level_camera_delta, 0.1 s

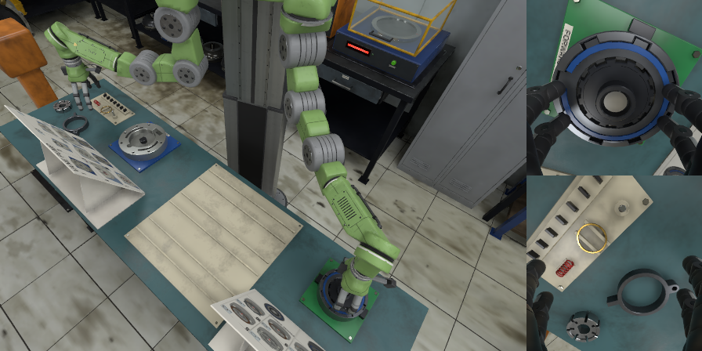R -684 806 1030, 0 100 0, 12 0 -99, 126, tips 18 -74 147, 18 74 147, -18 74 147, -18 -74 147. L 276 846 268, 0 100 0, -32 0 -95, 92, tips 18 53 147, 18 -55 147, -18 -53 146, -18 54 147. Base. Camera 917, 4 78 62, 100 -5 0

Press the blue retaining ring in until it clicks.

R500500500500500500500i500500500m500500500r500500500 L500500499500473500496t500504500i500501500m500501500r500498500 B500500500
